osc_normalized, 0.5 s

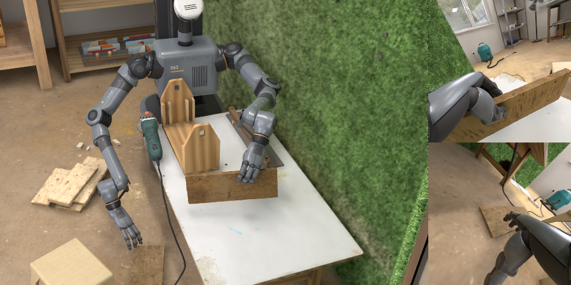R 587 -371 52, 3 0 -100, 91 42 3, 96, tips 16 -35 108, 32 129 106, 6 127 110, -20 126 108. L 797 49 462, 4 -38 -92, -95 29 -16, 10, tips 17 -32 124, 25 -58 124, 6 -57 124, -13 -57 121. Base. Camera 2218 -427 1711, -78 20 -59, 24 97 1

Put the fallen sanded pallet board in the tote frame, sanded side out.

[0.128, 0.186, -0.026, -0.159, -0.189, 0.477, -1.00, 0.000, 0.000, 0.000, 0.000, 0.000, 0.000, 0.000, 0.000, 0.000, -0.003, 0.007, -0.008, 0.000, 0.000, 0.000, 0.000, 0.000, 0.000, 1.00, 0.000, 0.000, 0.000, 0.000, 0.000, 0.000, 0.000, 0.000, 0.000, 0.000, 0.000, 0.000, 0.000, 0.000, 0.000]
